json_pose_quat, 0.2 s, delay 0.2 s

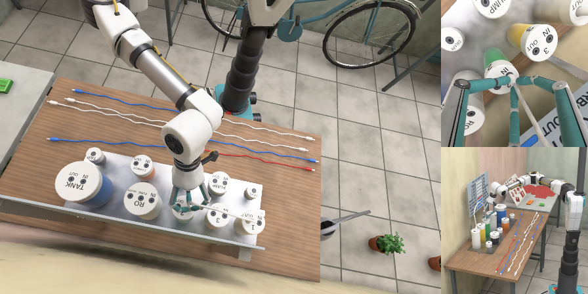R 711 -345 207, 36 0 -93, 93 2 36, 10, tips 0 -15 199, 8 5 199, -9 5 199. Base. Camera 808 -358 909, -36 17 -92, 13 98 13
{"arm": {"position": [0.711, -0.345, 0.207], "rotation": [0.130, 0.688, 0.702, 0.130], "gripper": 0.010, "thumb": [0.000, -0.015, 0.199], "index": [0.008, 0.005, 0.199], "middle": [-0.009, 0.005, 0.199]}, "base": [0.000, 0.000, 0.000]}

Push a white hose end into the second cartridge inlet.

{"arm": {"gripper": 0.000, "thumb": [0.000, -0.008, 0.197], "index": [0.000, 0.000, 0.196], "middle": [0.000, 0.000, 0.196]}}
